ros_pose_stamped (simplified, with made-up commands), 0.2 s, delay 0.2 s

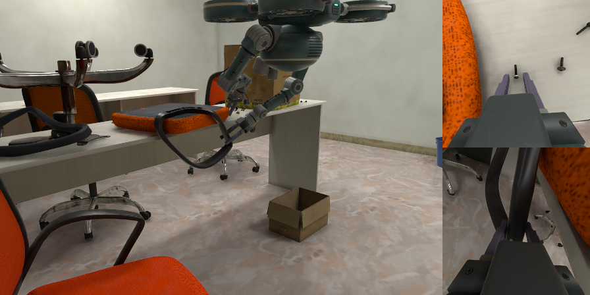R 226 208 673, 36 74 -57, 91 -15 39, 39. L 385 42 766, 58 1 -82, 1 -100 0, 30. Camera -1031 1351 1075, 72 -64 -25, -67 -74 -1
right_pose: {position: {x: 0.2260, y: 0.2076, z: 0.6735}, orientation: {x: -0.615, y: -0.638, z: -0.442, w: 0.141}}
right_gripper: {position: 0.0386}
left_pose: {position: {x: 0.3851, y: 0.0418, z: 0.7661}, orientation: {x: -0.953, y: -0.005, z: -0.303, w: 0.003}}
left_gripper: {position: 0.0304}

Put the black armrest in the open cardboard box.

right_pose: {position: {x: 0.2257, y: 0.2066, z: 0.6731}, orientation: {x: -0.614, y: -0.638, z: -0.442, w: 0.142}}
right_gripper: {position: 0.0287}
left_pose: {position: {x: 0.3815, y: 0.0406, z: 0.7771}, orientation: {x: -0.953, y: -0.005, z: -0.303, w: 0.002}}
